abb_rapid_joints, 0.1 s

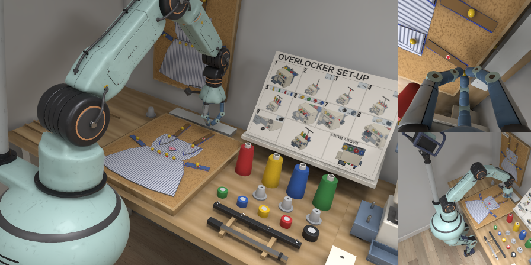R joints 6 37 88 -1 46 -4, 542 -68 56, 1 -3 -100, 100 -3 1, 6, tips 0 -11 146, 9 5 146, -9 5 146. Torso joints 262. Base. Camera -525 -574 668, 78 40 -49, 50 -86 9
MoveAbsJ [6.3,37.3,87.6,-0.7,45.9,-4.2], vmax, fine, tool0;
g_MoveTo 5.5;
Set_thumb [0.0,-11.3,146.1];
Set_index [9.3,5.3,146.5];
Set_middle [-9.2,4.7,146.3];
Set_torso [262.0];
Set_base [0.0,0.0,0.0];

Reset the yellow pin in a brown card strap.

MoveAbsJ [6.5,33.4,96.1,-2.0,41.5,-3.3], vmax, fine, tool0;
g_MoveTo 0.0;
Set_thumb [0.0,-6.5,143.5];
Set_index [2.0,1.7,142.8];
Set_middle [-2.2,0.6,142.5];
Set_base [0.1,0.0,0.0];
